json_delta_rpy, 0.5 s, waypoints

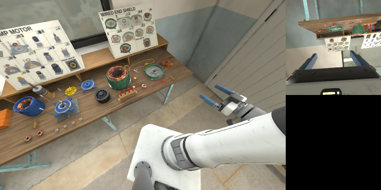R 350 -76 998, 65 73 -21, -74 67 3, 110. Camera -10 170 1393, 51 16 -84, 29 -96 0

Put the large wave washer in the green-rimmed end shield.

{"arm": {"position": {"x": 0.1, "y": 0.0, "z": -70.4}}}
